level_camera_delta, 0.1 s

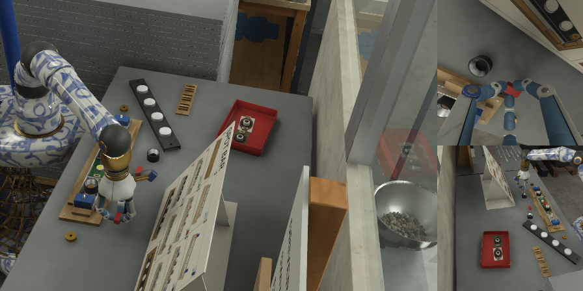R -158 1065 932, 1 100 0, -13 0 -99, 13, tips 0 -14 145, 13 6 145, -14 7 145. Base. Camera 1110, 6 65 76, 100 -10 0

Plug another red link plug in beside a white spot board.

R492480514500500500487t500510495i483492490m517492490 B500500500
